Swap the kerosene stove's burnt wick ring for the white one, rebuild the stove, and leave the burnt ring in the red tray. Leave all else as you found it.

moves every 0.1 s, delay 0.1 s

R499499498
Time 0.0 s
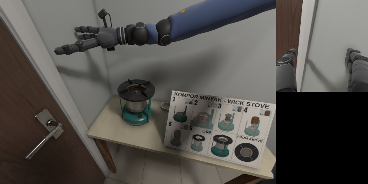C536 R439513355400507496495480598152t500408677i515590678m485590678e622468327 E491535

E490503
E465511
E435520
E414527
R499499499 E414527
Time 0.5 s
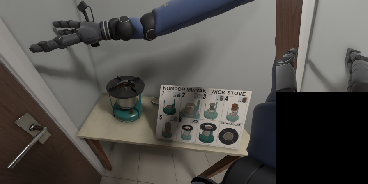C540 R414512339403507476475480595152t500408677i515590678m485590678e599466350 E480539

E435520
hold
hold
hold
hold
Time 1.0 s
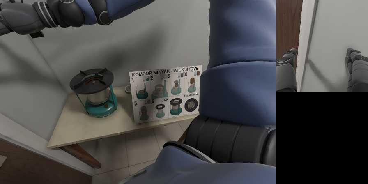C544 R391510318411507455454480587152t500408677i515590678m485590678e569465369 E467543

hold
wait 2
B498500494
B492501480
B485502462
B480503447
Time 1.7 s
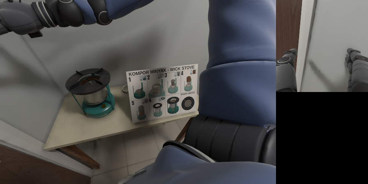C544 R391510317411507455454481587152t500408677i515590678m485590678e570464368 E467543

B476504437
B474505433
B475505436
B479504444
B484502457
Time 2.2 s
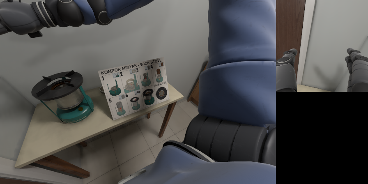C544 R390510317411507455454480587152t500408677i515590678m485590678e568465370 E467543

B491501475
hold
hold
hold
hold
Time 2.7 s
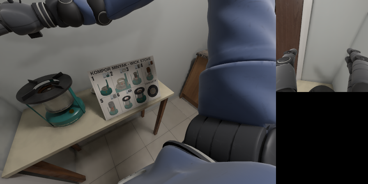C544 R390510318411507455454481587152t500408677i515590678m485590678e569465369 E467543

hold
hold
hold
hold
E509499
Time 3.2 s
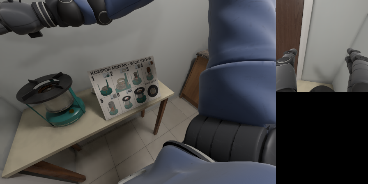C544 R391510317411507455454480587152t500408677i515590678m485590678e569465369 E467543

E532498
E565495
E597493
E617492
E619492
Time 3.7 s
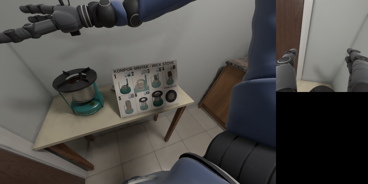C542 R427511349401507487486480597152t500408677i515590678m485590678e612465339 E486542

E603493
E571495
hold
hold
hold
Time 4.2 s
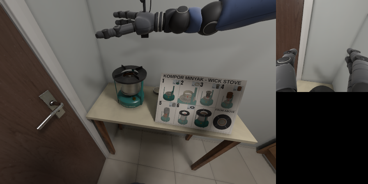C541 R477511368403507524522480596152t500408677i515590678m485590678e646466291 E507540

hold
hold
hold
R503505499497502497500t500501500i500499500m500499500e509506496
R507512499494505493500t500510500i500490500m500490500e513506491
R510516498491507489500t500512500i500488500m500488500e512501485
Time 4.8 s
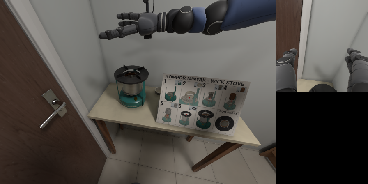C541 R479514368404512527525483595152t500412677i515587679m485587679e648467288 E508540

R510516499489508487500t500511499i500489499m500489499e508497484
R508515499489508486500t500508499i500490499m500490499e500487482
R507515499489509485500t500506500i500489500m500489500e492479481
R507514499488509485500t500506500i500488500m500488500e491482486
R507513499488509485500t500506500i500488500m500488500e490484490
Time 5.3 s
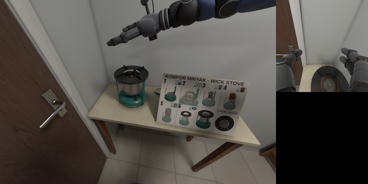C541 R485523368415539535536496593118t500426677i515567678m485567678e647461281 E508540

R507512500488509485500t500507500i500488500m500488500e486483493
R506511500488509485500t500508500i500488500m500488500e485486498
R505510500489509486500t500509500i500488500m500488500e481483499
R505511500489509486500t500509500i500488500m500488500e474477497
R505511500488509485500t500509500i500488500m500488500
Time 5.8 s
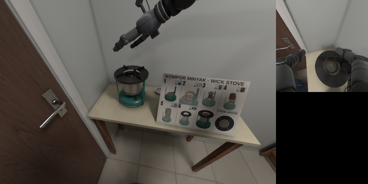C541 R489531369433565536550505586087t500439677i515549678m485549678e638452279 E508540

R504511500488509485500t500509500i500488500m500488500e470482504
R504511500488509485500t500510500i500488500m500488500e473489512
R505512501489508485500t500511500i500488500m500488500
R505512501488508485500t500512500i500488500m500488500
R505512500488509486500t500512500i500488500m500488500
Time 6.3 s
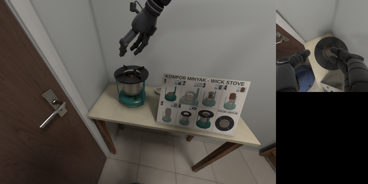C541 R494538369457586528564508576053t500455677i515531678m485531678e622443283 E508540

R505512500489509486500t500512500i500488500m500488500
R506513501489508485500t500512500i500495500m500495500
R506515501488508485500t500513500i500495500m500495500
R506517502488509486500t500513500i500496500m500496500
R507518502489508486500t500502500i500499500m500499500
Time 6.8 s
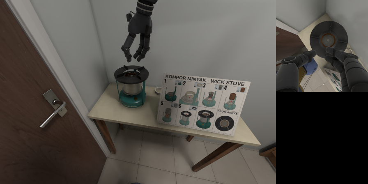C541 R499546370482598513577506563023t500474677i515519678m485519678e601436288 E508540

R507517502490507487500t500507498i500492498m500492498e460498519
R506514501492506490500t500504500i500499500m500499500e472503520
R505511500494504493500t500507498i500496499m500496499e482506518
R504508500496502495500t500513495i500491497m500491497e488505512
R501505499498501497500t500501501i500502501m500502501
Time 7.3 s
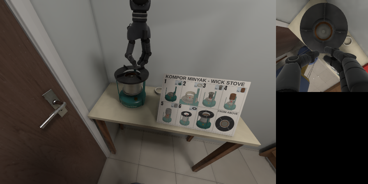C541 R503553370498600500583501556007t500484674i515513677m485513677e589437295 E508540

R499502499499501498500
Ri500506502m500506502
hold
Rt500499500
hold
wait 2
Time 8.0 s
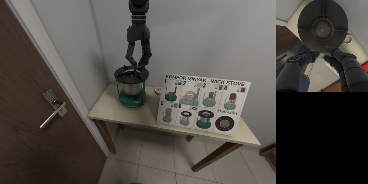C541 R503554370500600500584500555014t500481677i515517678m485517678e587437296 E508540

hold
hold
R498498498
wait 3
R496509502500499500500
R493519504
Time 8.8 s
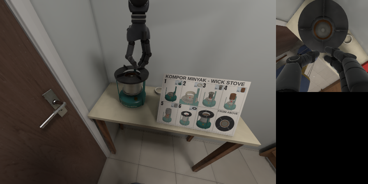C541 R502555370500600500583500555014t500481677i515517678m485517678e586437297 E508540

R493529505501499500500
R495532504501499500500
R497527501
R498519499
R499509498
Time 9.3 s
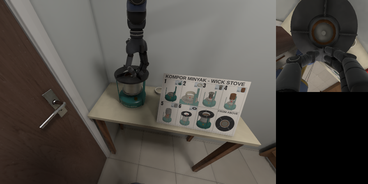C541 R501569372500600500583500556014t500481677i515517678m485517678e586443305 E508540

hold
hold
Rt500504500i500495500m500495500
Rt500505500
Rt500505500i500494500m500494500
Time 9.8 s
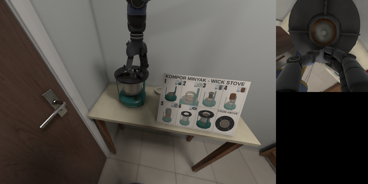C541 R501570372500600500583500556008t500484677i515514678m485514678e586443306 E508540

Rt500505500i500494500m500500499
R498500499t500505500i500497500
Rt500505500i500500499m500502500
Rt500509496i500491496m500491498
Rt500518490i500482492m500482494
Rt500525484i500475488m500477490
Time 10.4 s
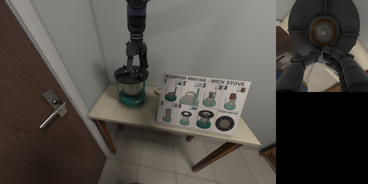C541 R501570372500600500583500556000t500490677i515512678m485512678e586444306 E508540

Rm500479490
Rt500526485
R499498499i500477489
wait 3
R499486499
R499474498e498490487
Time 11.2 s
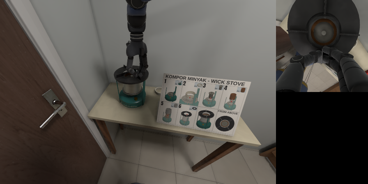C541 R501569372500600500583500556000t500490676i515510678m485510677e586443305 E508540

R500470496
R503474491
R509477480500499500500
R514478468500498500500
R512477458501498500500
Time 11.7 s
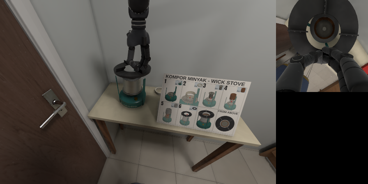C541 R505556364500600500582500557000t500490676i515510678m485510677e591437294 E508540

R506476452501497500500
R496477450500497500500e515488471
R486481451499497500500e508490477
R474490455499497500500e499494488
R466500459500496500500e491498499
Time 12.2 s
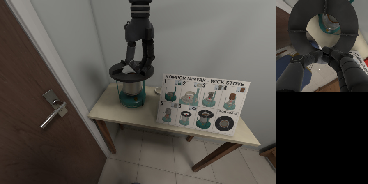C541 R501547340500600501579500561000t500490676i515510678m485510677e596431281 E508540

R461512468500496500500e483501512
R458522476499496500500e476504522
R459531486499496501500e471508529
R461537493500496501500e469512533
R465541499500496501500e469515535
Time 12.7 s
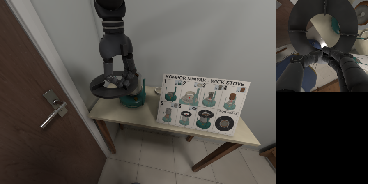C541 R482560330501600500574499567000t500490676i515510678m485510677e582433291 E508540

R469544502500497501500e468518536
R472545506500497502500e470520536
R474546508501497502500e469521535
R476548511501496501500e469523534
R478549512501496501500e469526533
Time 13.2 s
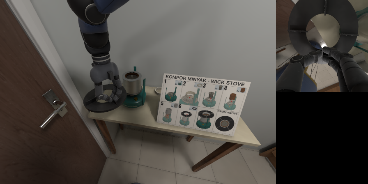C541 R468584333501600499570500572000t500490676i515510678m485510677e563443308 E508540

R481549513501497501500e471527532
R483548514501498501500e472528531
R484546514501498501500e474528529
R486543513e478528526
R491532509e485521518
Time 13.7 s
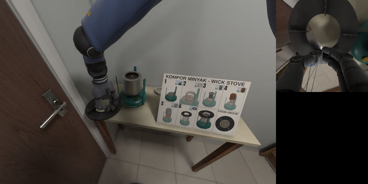C541 R460609340501600499567500574000t500490676i515510678m485510677e548456323 E508540

R496520504501499501500
R498508501
hold
hold
R500498500501500501500
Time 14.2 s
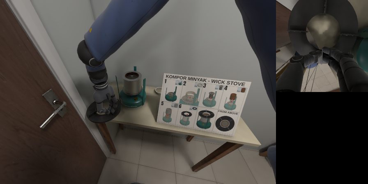C541 R459615341501600499566500575000t500490676i515510678m485510677e546460326 E508540

R500500500
R499506499501500501500
R499513499
R499518499t500525486i500476488
R499518499
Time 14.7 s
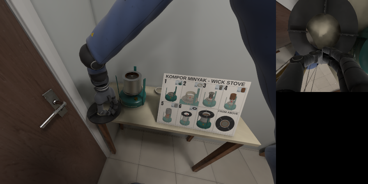C541 R459620341500600500566500575000t500490676i515510678m485510677e545463329 E508540

R500514499
R500509499t500519490i500482491m500485493
R500505499t500507497i500494498m500495498
Rt500499500i500501500m500501500
Rt500498500i500503500m500502500
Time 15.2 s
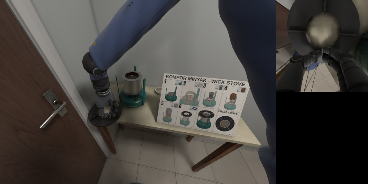C541 R459625341500600500566500575000t500488676i515510678m485511677e543466331 E508540

Rt500498500i500504500m500503500
Rt500497500i500504500m500504500
Rt500494500i500507500m500506500
Rt500493500i500507500m500504500
Rt500493500i500507500
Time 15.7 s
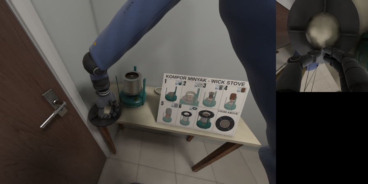C541 R459625341499600500566500575014t500481676i515518678m485517677e543466331 E508540

Rt500495501m500501501
Rt500496501
Rt500502500i500499500m500499500
Rt500508497i500493498m500495498
Rt500513495i500489497m500491496
Rt500511496m500492497
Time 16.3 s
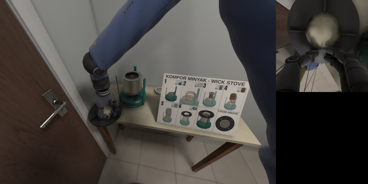C541 R459625341500600500566500575006t500486674i515515676m485513676e543466331 E508540

R499497499t500495503i500503502m500505502
R499487499t500491504m500508503
R500474499t500487504i500510503m500512503e507484488
R501460500501501501500t500485501i500515501m500515501e515476481
R502451501503502503500t500480500i500520500m500520500e523473478
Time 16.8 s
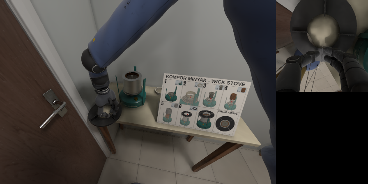C541 R459618341499600501566500575021t500477677i515520678m485521679e547460326 E508540

R504448504504502504500t500477499i500524499m500523499
R507448507505502504500t500475500i500526500m500526500
R509450511506503505500t500474500i500527500m500527500
R511451514506503506500t500474500i500527500m500527500e538479476
R515453518506503506500t500477499i500526499m500525499
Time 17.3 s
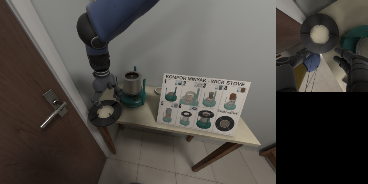C541 R462592346491599510570499572095t500440677i515558679m485558679e565447313 E508540

R517456521506504506500t500484499m500517499
R520461525507504506500t500489499
R522464529507504506500
R524468532507503506500t500497500e540497485
R526472533507503506500t500501500e539500487
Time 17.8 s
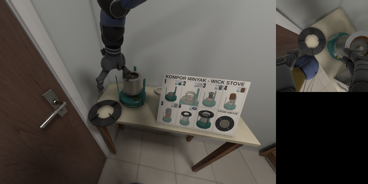C541 R472571359481596522574499567138t500418676i515579678m485579678e586442304 E508540

R528478535507503506500t500501500e538504491
R528483537506503506500e536508495
R527490536505503505500
R524496532505502503500
R518501524504502502500
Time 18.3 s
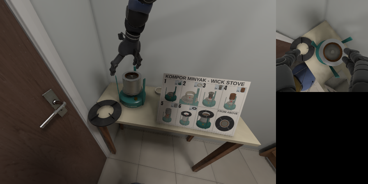C541 R487562379473591532577501563137t500419676i515579678m485579678e603445301 E508540

R510505515
R505506507
R502505503501500500500
R500503500
hold
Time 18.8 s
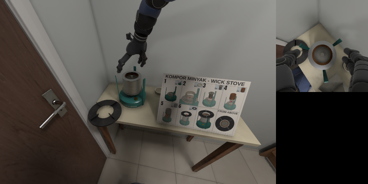C541 R492564385472589535578500563138t500419676i515579678m485579678e606448303 E508540

hold
hold
hold
R499509498
R500521498e500508510
R500531498e499511515
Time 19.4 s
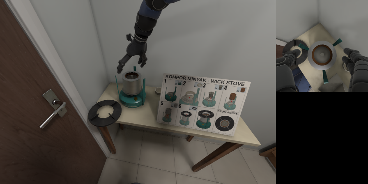C541 R492567385472589535578500563138t500419676i515579678m485579678e605449305 E508540

R499533499e499514518
R499527499e500513516
R499519499t500505500i500495500m500496500e500510512
R499509499t500512500i500487500m500488500e501506507
R499504498t500512500i500487500m500488500e501504504
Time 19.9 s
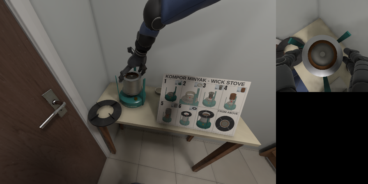C541 R492581384472589535578500563132t500422676i515576678m485577678e604454311 E508540

Rt500508500i500499500m500495500
Rt500501502i500496501m500497501
Rt500514503i500486502m500487502
Rt500526503i500475502m500477502
R498498500t500530501i500474501m500476501
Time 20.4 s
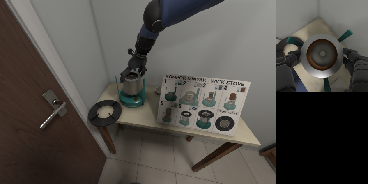C541 R492582384472589535578500563119t500427678i515569678m485569678e604454311 E508540

R498487499t500533499i500473500m500474500
R498473499t500534499
R499460499i500473500e505486481
R499455499e505485479
R499453499e505485479
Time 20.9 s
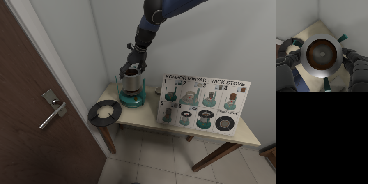C541 R492570384472589536578500563118t500428677i515568678m485568678e606449304 E508540

R498454499e503486480
R494454496500501500500e499485480
R487455490e494485481
R475460482e486484484
R465469475
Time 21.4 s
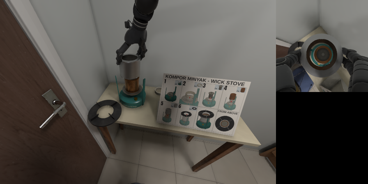C541 R489547382472589536579500562118t500428677i515568678m485568678e603440293 E508540

R459480471500501500500
R457490469500502500500
R457501469500502500500e468491500
R457511469
R460522471500501500500t500532500
